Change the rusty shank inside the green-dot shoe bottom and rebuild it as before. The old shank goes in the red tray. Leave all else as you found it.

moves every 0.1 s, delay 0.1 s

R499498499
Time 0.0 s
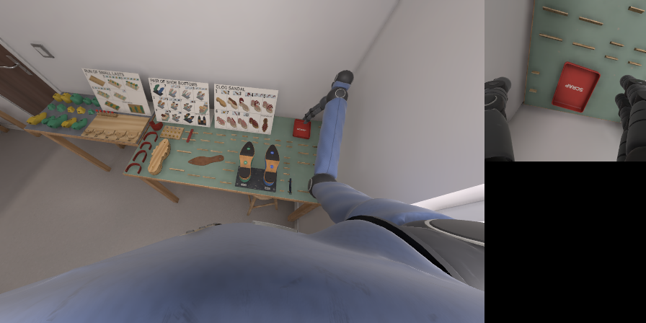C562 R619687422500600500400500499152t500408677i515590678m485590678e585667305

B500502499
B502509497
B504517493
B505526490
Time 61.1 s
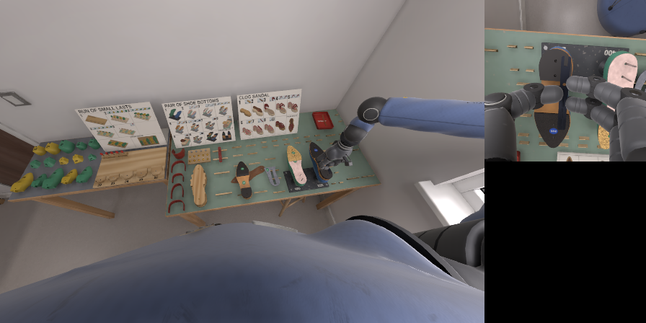C562 R607692344502600497401501486003t500486659i515511660m485511660e684559291

R446501493503500501500e482507534
R451503494503500501500e483507531
R464509495
R477516497501500501500
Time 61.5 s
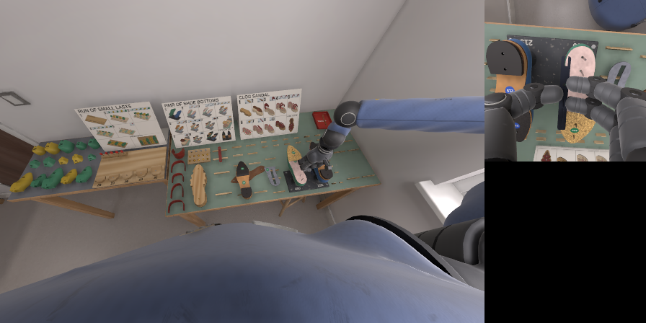C562 R585693342501600501401501485003t500486659i515511660m485511660e675562307

R489520498
R497518499
R500510498
R499503499
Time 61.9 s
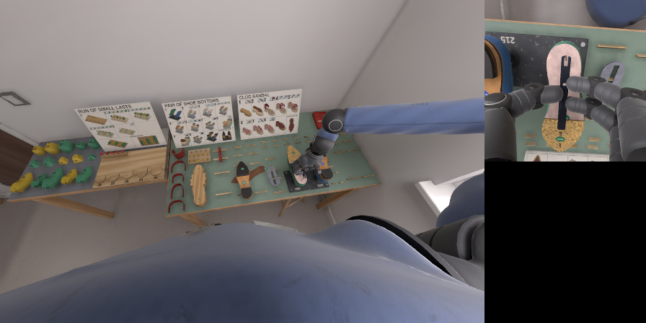C562 R580701341500600501401501485003t500486659i515511660m485511660e671567312

R498499499
hold
R499498499
hold
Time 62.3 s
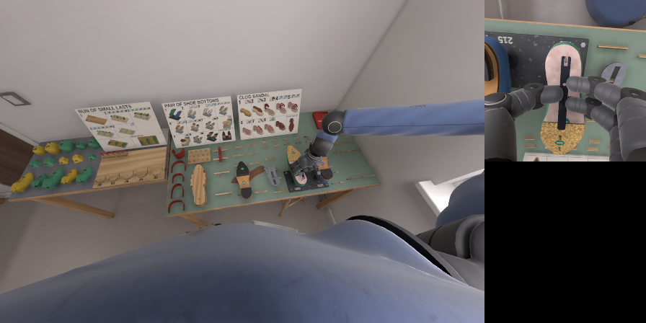C562 R579702341500600502401500485003t500486659i515511660m485511660e671568312

R499500499
R499502498
R499504498
R499505499
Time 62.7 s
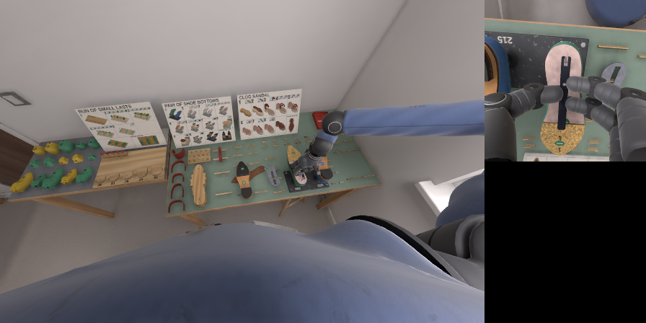C562 R580703341500600502401500485003t500486659i515511660m485511660e671568312

R499505499
R499505499
R499504499
hold
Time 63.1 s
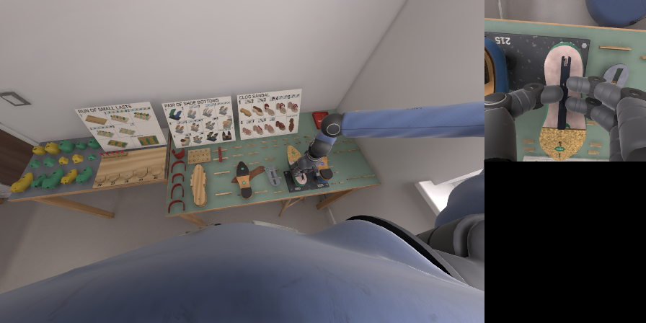C562 R580705341500600502401500485003t500486659i515511660m485511660e671570312

hold
hold
R499503499499500500500
R499508499498500500500
R499510499497500499500
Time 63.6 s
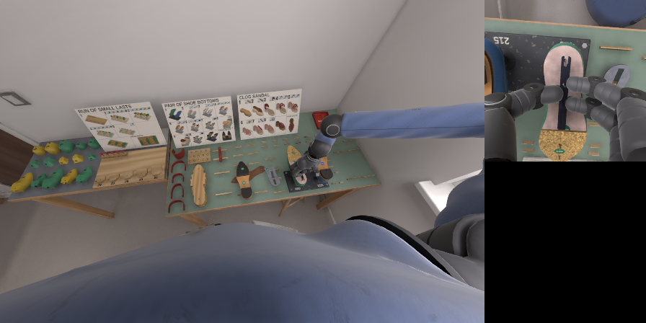C562 R580707341500600501401500485003t500486659i515511660m485511660e671570312

R499510500497500499500e495503507
R499508500
R499506499
hold
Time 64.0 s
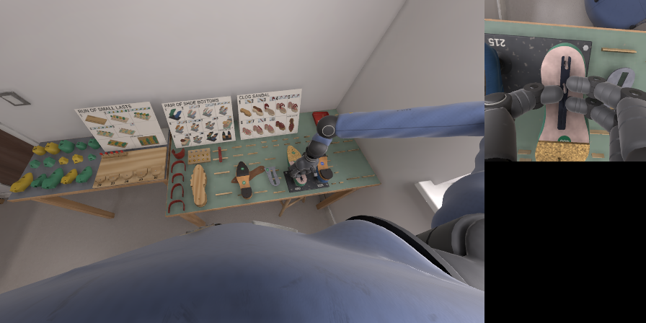C562 R580711341501600497401500485003t500486659i515511660m485511659e668572315

hold
hold
Rt500501499i500499499m500499500
Rt500499500i500499500m500499500
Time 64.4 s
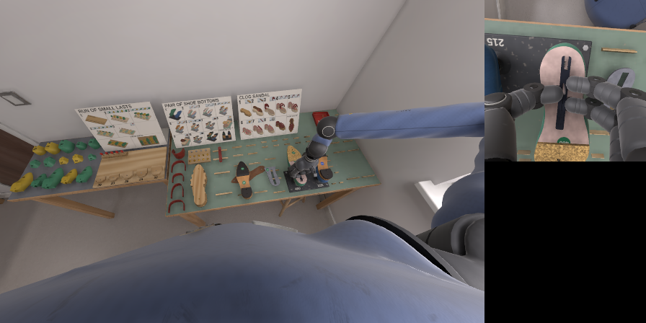C562 R580712342500600498401500485003t500485659i515510660m485511658e669572315

Rt500498500i500502500m500502500
Rt500497500i500504500m500503500
Rt500496500i500505500m500505501
Rt500493501i500509500m500508502
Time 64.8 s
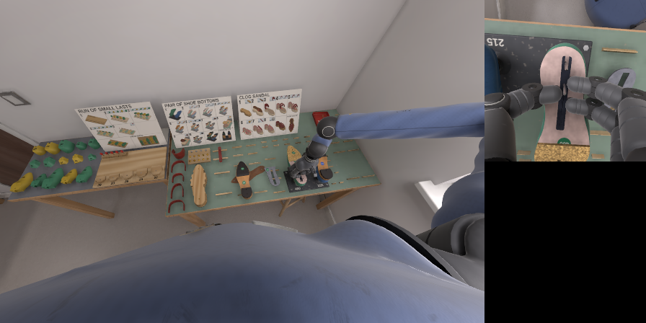C562 R580712341500600498401500485006t500484658i515512660m485512657e668572315

Ri500509500m500510503
Rt500495501i500508500m500510504
Rt500496500i500502500m500510504
Ri500499500m500509504
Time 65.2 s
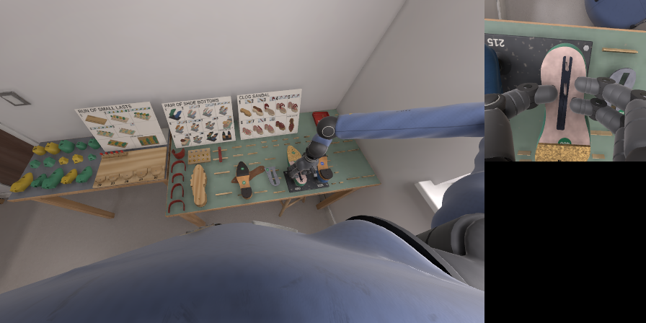C562 R580712341500600498401500485019t500478658i515522660m485518657e668572315

Rt500499500m500509505
Rt500502500
Rt500503500m500507505
Rm500508506
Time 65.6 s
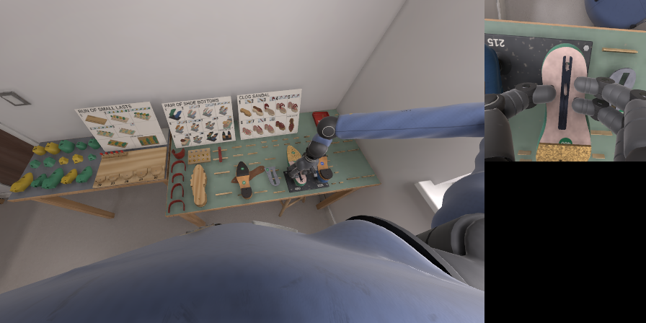C562 R580712341500600498401500485020t500477658i515520660m485520658e668572315

hold
R498497499t500496500i500503500m500513506
R498489499m500514506
R498479499t500497500m500513505
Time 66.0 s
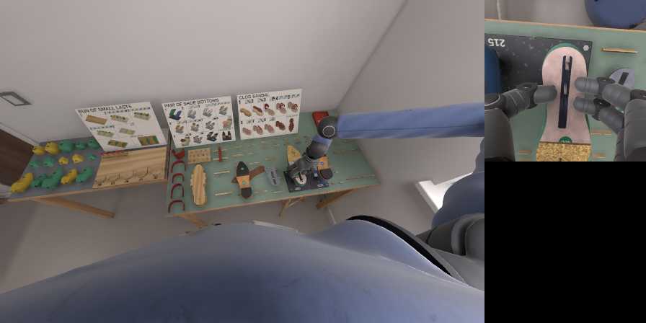C562 R580711341500600498401500485024t500477658i515522660m485525661e669572315

R499471499m500501500
R499470499m500493497
R499474499m500491496e504486497
R499483498e502489499
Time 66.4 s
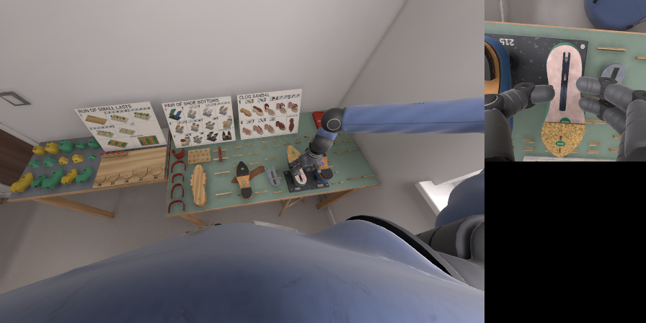C562 R580700341500600498401500485028t500475658i515523660m485528662e670567313

hold
hold
Rm500499500
hold
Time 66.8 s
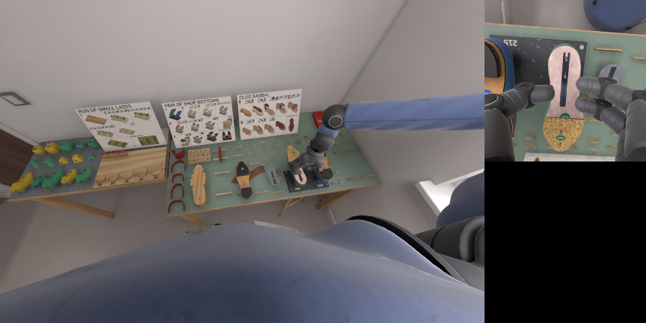C562 R580697341501600498401500485026t500475658i515523660m485524660e671565313

Rt500498503i500503503m500502503
Rt500485513i500517513m500516513
Rt500460521i500541520m500540520
Rt500447515i500551515m500551515
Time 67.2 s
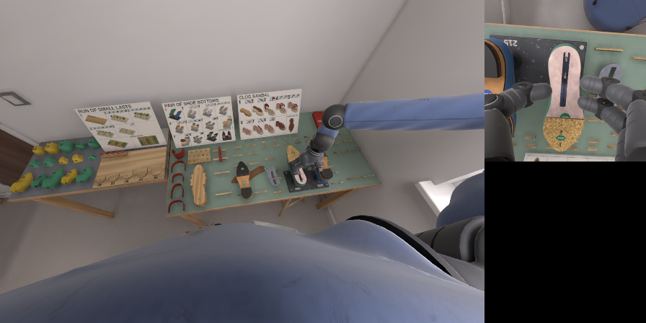C562 R580697341501600498401500485046t500465668i515534669m485534670e671565313

Rt500455505i500543505m500543505
Rt500475498
Rt500487497i500514497m500514497
Ri500508498
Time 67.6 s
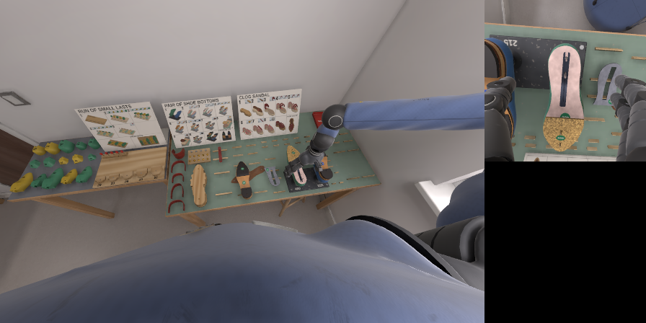C562 R580697341501600498401500485148t500413678i515584680m485584680e671565313

Rt500496499
Rt500510500i500492500m500493500
Rt500512500i500488500m500488500
Rt500511499i500489499m500489499
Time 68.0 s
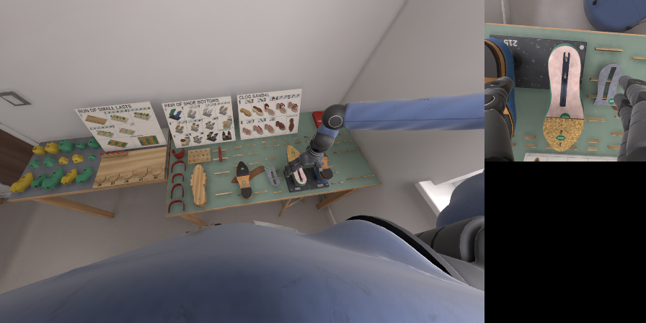C562 R580697341501600498401500485147t500415678i515584679m485585679e671565313

Rt500508499i500490499m500490499
Rt500506500i500488500m500489500
Rt500506500i500487500m500488500
Rt500506500i500487500m500488500
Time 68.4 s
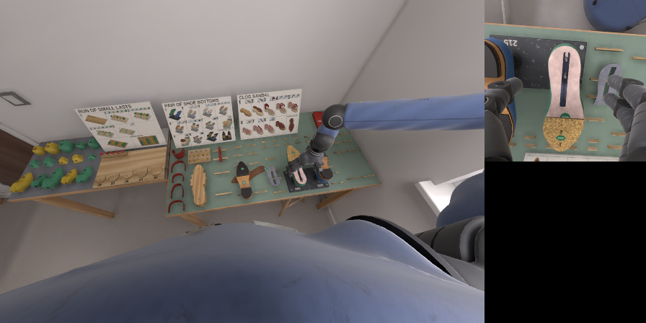C562 R580697341501600498401500485121t500426677i515569678m485570678e671565313

Rt500507500i500488500m500488500
Rt500507500i500487500m500488500
Rt500508500i500489500m500488500
Rt500509500i500495500m500495500
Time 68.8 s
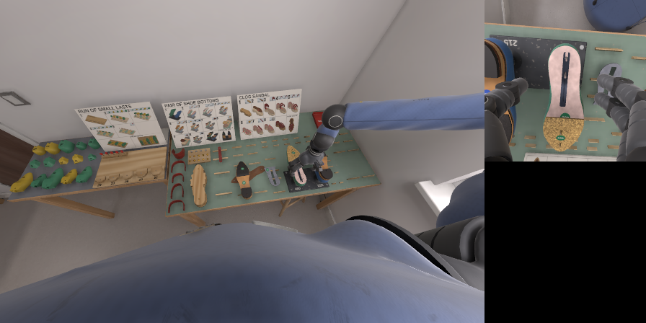C562 R580697341501600498401500485097t500434677i515553678m485555678e671565313

Rt500510500i500496500m500495500
Rt500510500
Rt500498500i500499500m500499500
Rt500501500i500496500m500496500
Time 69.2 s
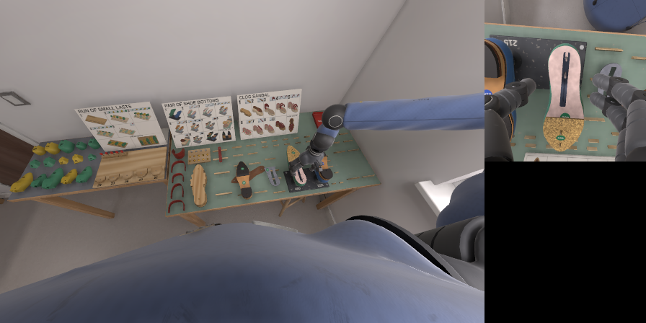C562 R580697341501600498401500485080t500446677i515549678m485549678e671565313

Rt500502499i500499500m500499500
hold
Rt500505500i500501500
Rt500502500i500499500m500499500
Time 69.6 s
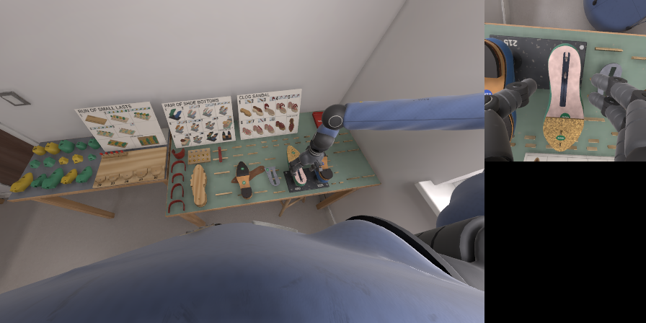C562 R580697341501600498401500485078t500447676i515547678m485547678e671565313

Rt500505500i500497500m500496500
R494498499t500502500i500501500m500501500
R485498499
R475499499
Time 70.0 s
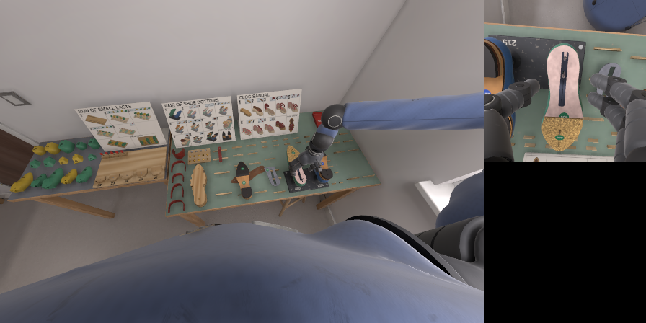C562 R578697341501600498401500485073t500451676i515546678m485546678e670565314

R467499499m500501500
R463499499
R462499499e474505529
R463500499
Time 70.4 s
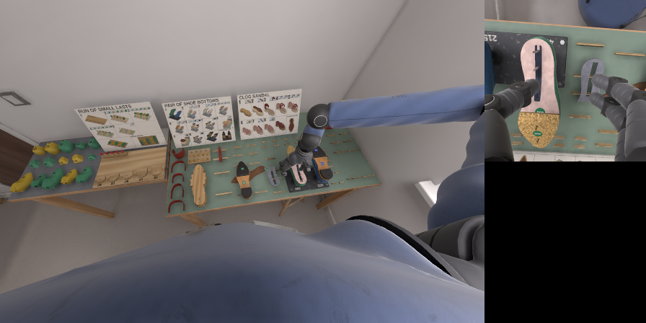C562 R565697341501600498401500485074t500451676i515548678m485548678e662568324

R464503499
R467510499498499500500
R473518500495498500500
R481525501493497500500
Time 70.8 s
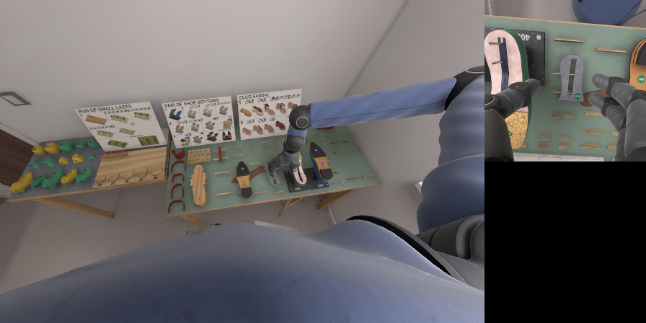C562 R551701341501600495401500484074t500451676i515548678m485548678e649572336

R490530500492497500500e484518509
R497532501491497500500e488516506
R501533500491497500500e489517504
R501530500493497500500e489518503
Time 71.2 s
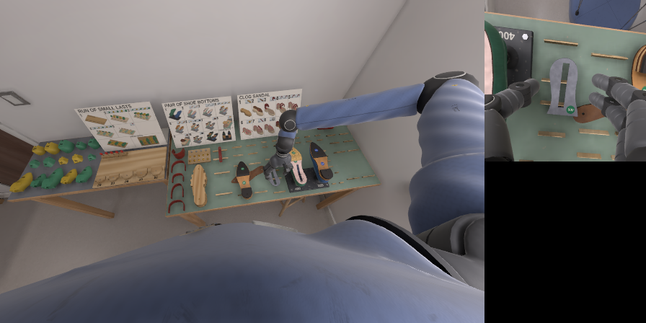C562 R548714342502598483402498480074t500451676i515548678m485548678e641579342

R500525500494498500500e490515503
R500517500496499500500
R500507500
hold
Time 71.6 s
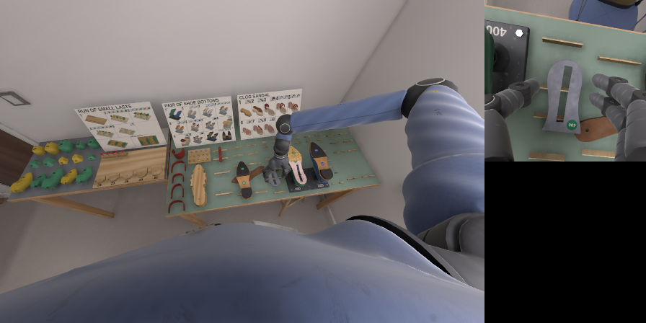C562 R549724342503597475403497477074t500451676i515548678m485548678e636585343

hold
R499499499
R499501499
R499506499
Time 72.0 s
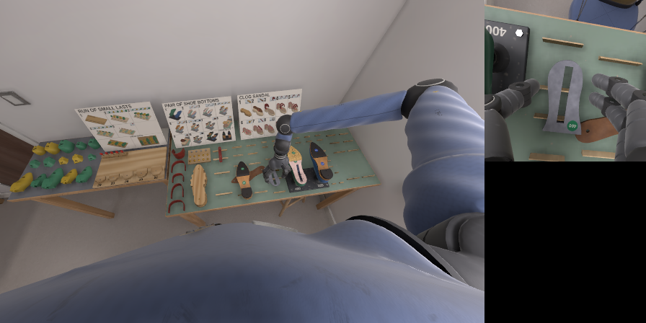C562 R549724342502597475403497477074t500451676i515548678m485548678e636585343

R499510499
R499512499
R499512499
R499511499
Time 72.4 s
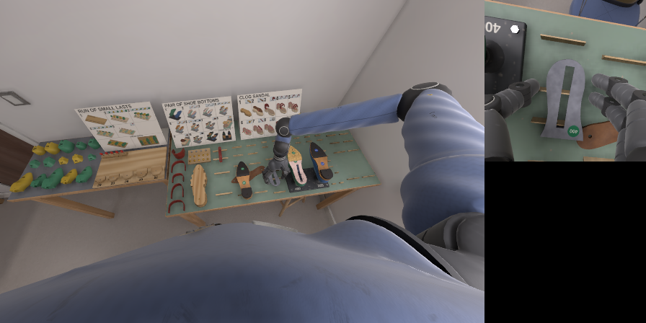C562 R549729342503597475403497477074t500451676i515548678m485548678e635588343

R499508499
hold
hold
R499501500t500507500i500492500m500492500
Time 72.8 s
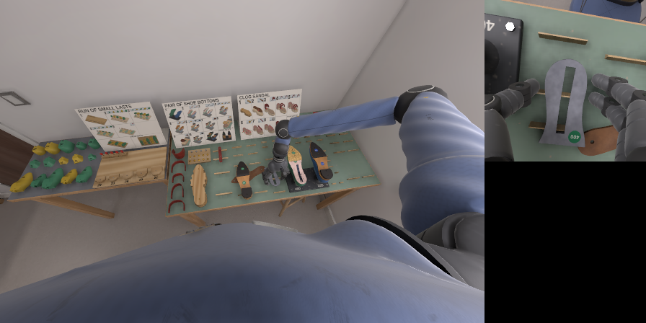C562 R549731342503597475403497478074t500451676i515548678m485548678e634590343

Rt500512500i500488500m500488500
Rt500512500i500488500
Rt500505500i500495500m500489500
Rt500499500i500501500m500495500
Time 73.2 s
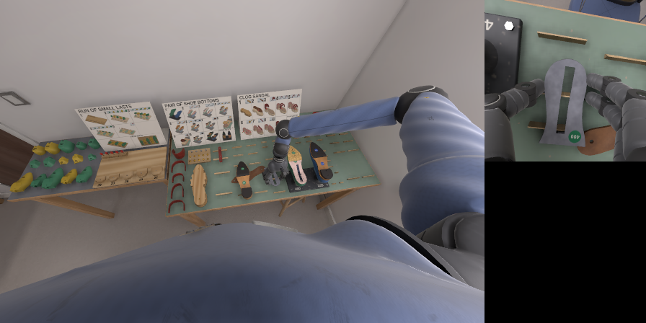C562 R549731342502597475403496478058t500460677i515539678m485542678e635590343

Rm500495500
Rm500495500
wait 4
Rm500499500
Rt500504500i500497500m500497500
Rt500508499i500494499m500494499
Rt500510498i500492499m500491499
hold
Rt500510498i500491498m500491499
hold
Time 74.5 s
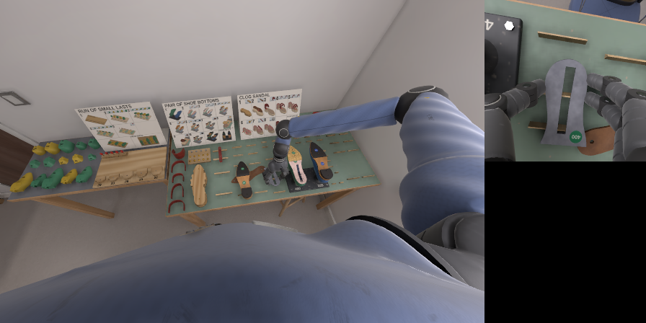C562 R549731342502597475403496478055t500461676i515539678m485540678e635590343

hold
R499495500
R499490500
R499487500
R500488499
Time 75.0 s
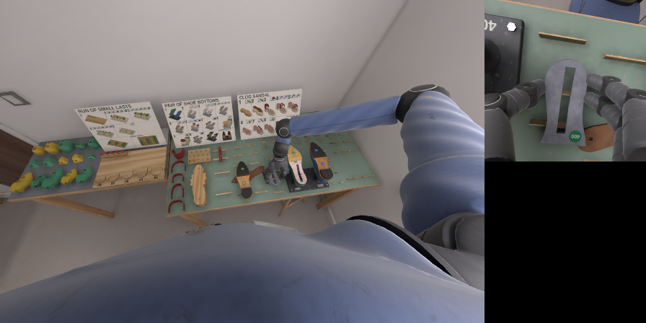C562 R548729342502597475403496478055t500461676i515538678m485539678e635589343

R499492498
hold
R499498499
hold
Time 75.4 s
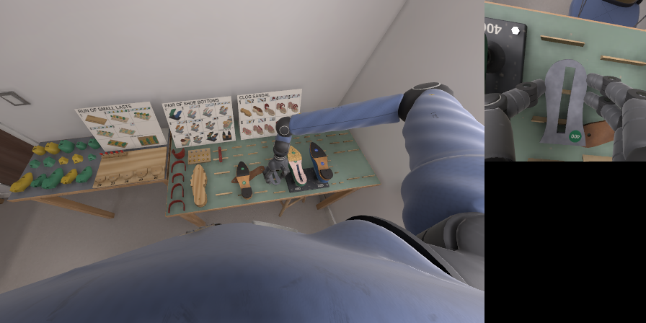C562 R549727342502597475403497477055t500461676i515538678m485539678e636588343

R499497499
R498489499e501492502
R498479499
R498466500
R498457498
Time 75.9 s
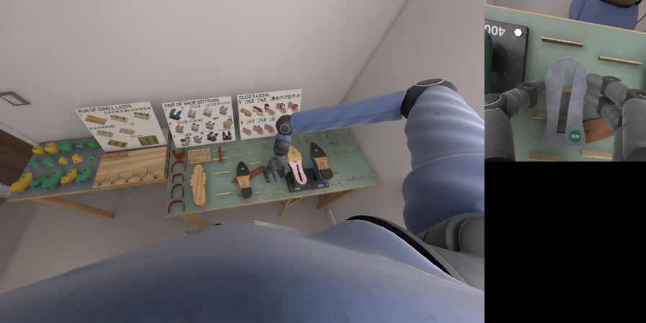C562 R548723342502597475403497477055t500461676i515538678m485539678e636585343

R499452499e508472501
R503453498
R514458497502500500500
R527466494506500501500
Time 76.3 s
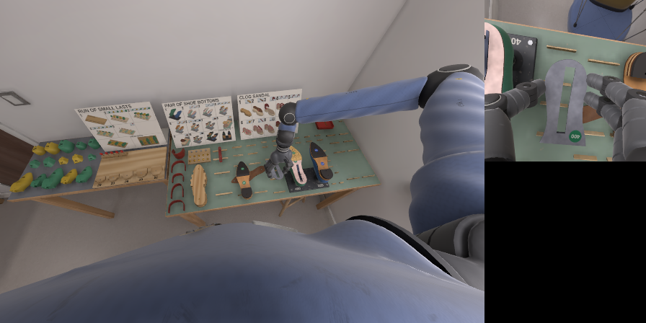C562 R549704342502597476403497478055t500461676i515538678m485539678e641574343

R539479492509501501500
R546491491510501501500
R548497492510501501500e548491448
R545499493510501501500e547491445
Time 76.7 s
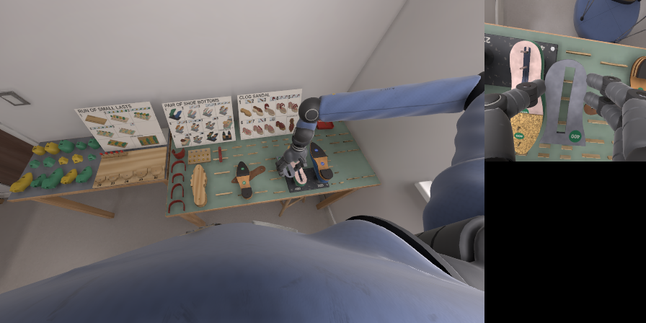C562 R564695340500599487402498478055t500461676i515538678m485539678e658567328

R537502494509501501500e539497448
R528506494507501501500e528501457
R515510497
R505513498
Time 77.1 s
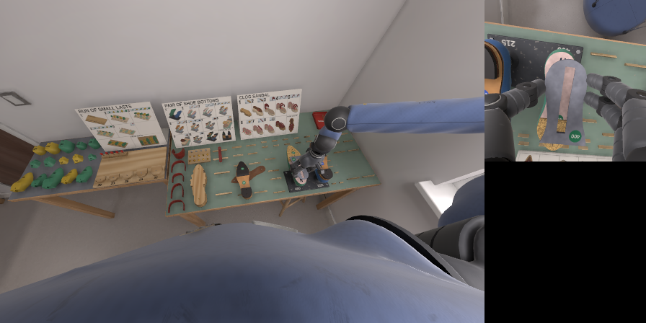C562 R580696338498600500402498479055t500461676i515538678m485539678e673565309

R500509499501500500500
hold
hold
hold
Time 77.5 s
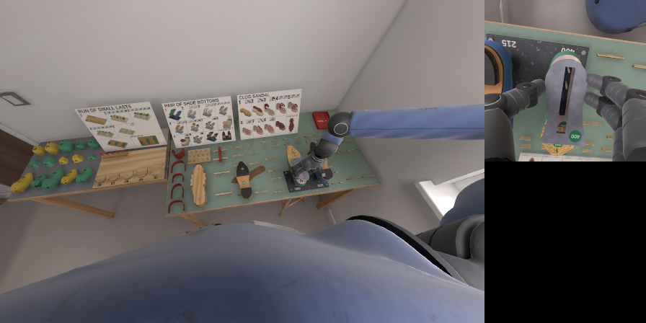C562 R581700338498600501402498479055t500461676i515538678m485539678e675567307

hold
R498504499501500500500
R498510499502500500500
R499514498503500500500
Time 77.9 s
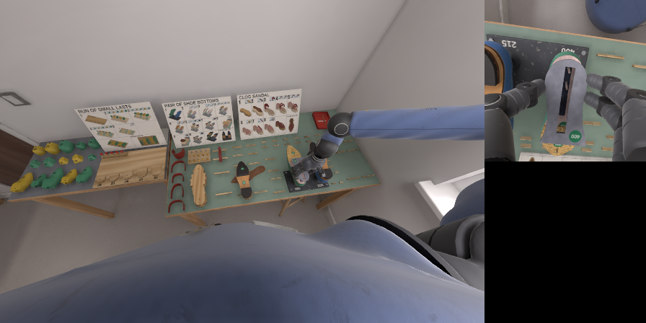C562 R581701338498600502402498479055t500461676i515538678m485539678e675567307

R499514497503500500500
R499512497503500501500
R499508497
R499505499
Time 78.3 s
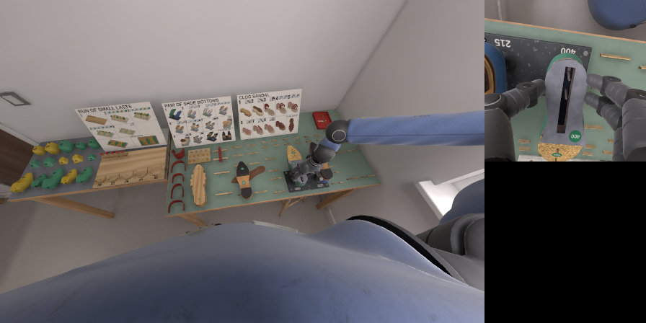C562 R581707337498600505402499479055t500461676i515538678m485539678e675571305

R499504499
R498502501
R498500503
R498499503499500500500
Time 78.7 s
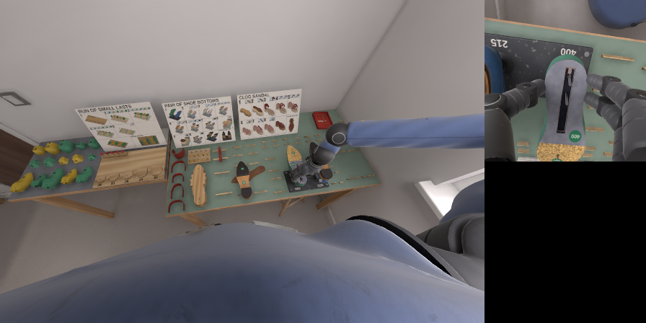C562 R581709337497600506402499479055t500461676i515538678m485539678e675572305

R499500501497500499500e496498507
R499500500496500499500e495497509
R499500500497500499500
R499500499498500499500
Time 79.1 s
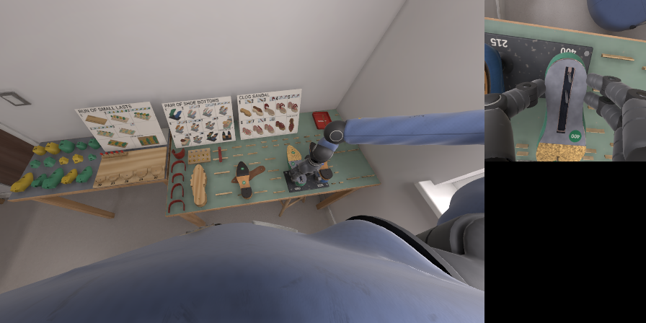C562 R581710338498600502402498479055t500461676i515538678m485539678e673571308

R499500498
hold
R500500498500500500500
hold
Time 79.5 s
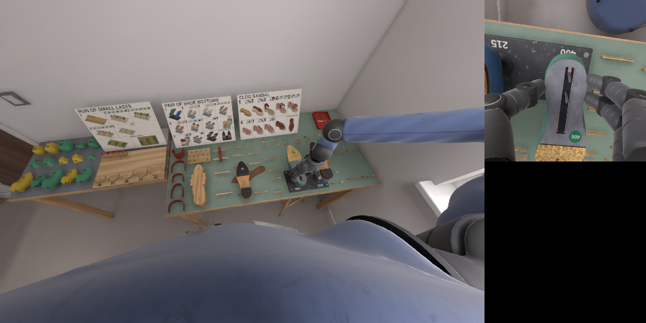C562 R581710338498600501402499479055t500461676i515538678m485539678e672571309

hold
Rt500508498i500494499m500494499
Rt500503500i500498500m500498500
Rt500499500i500501500m500501500
Rt500498500i500502500m500502500
Rt500497500i500503500m500503500
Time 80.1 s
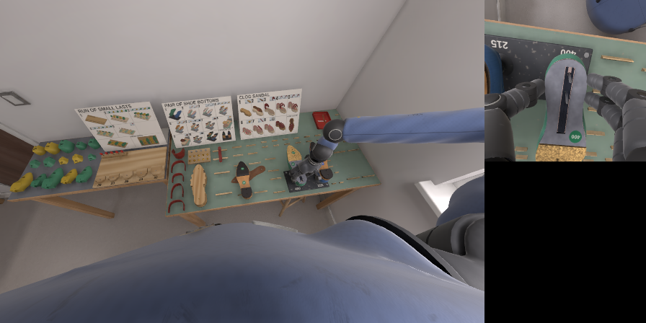C562 R581710338498600501402498479057t500460677i515539678m485540678e673571309

Rt500496500i500504500m500504500
Rt500491500i500508500m500509500
Rm500506500
Ri500505500m500504500
